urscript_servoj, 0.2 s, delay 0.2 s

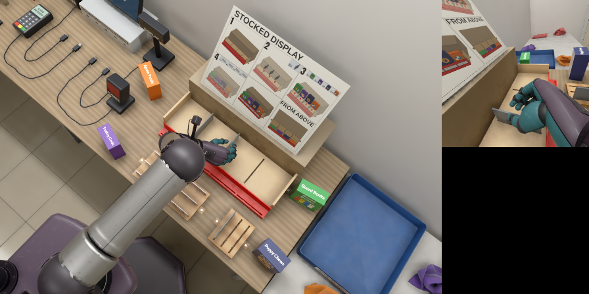R joints 6 77 25 89 57 -70 28, 653 -19 136, 73 -5 -69, 0 -100 7, 14, tips 15 32 125, 21 61 126, 4 61 125, -13 61 121, -27 63 109. Torso joints 924. Base. Camera 229 -215 1322, 31 17 -94, 61 -79 7
servoj([0.1047, 1.3440, 0.4356, 1.5565, 1.0002, -1.2251, 0.4845])
rq_move(218)
set_thumb([0.015, 0.032, 0.125])
set_index([0.021, 0.061, 0.126])
set_middle([0.004, 0.061, 0.125])
set_ring([-0.013, 0.061, 0.121])
set_little([-0.027, 0.063, 0.109])
set_torso([0.924])
set_base([0.000, 0.000, 0.0000])

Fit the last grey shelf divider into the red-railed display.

servoj([0.1832, 1.2416, 0.4247, 1.7604, 0.9454, -1.2371, 0.5719])
rq_move(217)
set_ring([-0.013, 0.062, 0.121])
set_base([0.000, 0.000, 0.0002])
